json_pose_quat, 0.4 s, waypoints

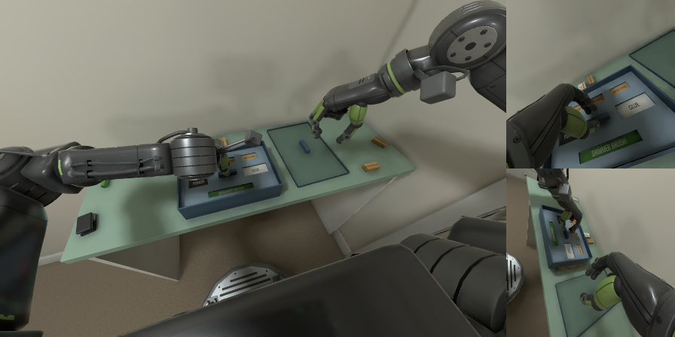R 342 -277 1001, 0 -1 -100, 70 71 -1, 35, tips 15 22 125, 24 72 125, 7 72 125, -10 40 66, -21 39 59. L 408 -25 882, 6 -17 -98, -100 -4 -5, 18, tips 14 -30 124, 23 -63 126, 6 -63 126, -10 -43 56, -22 -42 51. Base. Head -15 52. Camera 94 -22 1265, 60 -16 -79, -27 -96 0
{"right": {"position": [0.342, -0.277, 1.001], "rotation": [0.003, 0.381, 0.925, -0.005], "gripper": 0.035, "thumb": [0.015, 0.022, 0.125], "index": [0.024, 0.072, 0.125], "middle": [0.007, 0.072, 0.125], "ring": [-0.010, 0.040, 0.066], "little": [-0.021, 0.039, 0.059]}, "left": {"position": [0.408, -0.025, 0.882], "rotation": [0.042, 0.718, -0.690, 0.082], "gripper": 0.018, "thumb": [0.014, -0.030, 0.124], "index": [0.023, -0.063, 0.126], "middle": [0.006, -0.063, 0.126], "ring": [-0.010, -0.043, 0.056], "little": [-0.022, -0.042, 0.051]}, "base": [0.000, 0.000, 0.000], "head": [-0.270, 0.904]}

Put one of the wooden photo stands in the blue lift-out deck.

{"right": {"thumb": [0.014, 0.021, 0.125]}, "left": {"position": [0.471, -0.031, 0.915], "rotation": [0.020, 0.719, -0.693, 0.060], "gripper": 0.057, "thumb": [0.014, -0.011, 0.124], "index": [0.023, -0.083, 0.125], "middle": [0.006, -0.083, 0.126], "ring": [-0.010, -0.041, 0.064], "little": [-0.022, -0.039, 0.058]}}
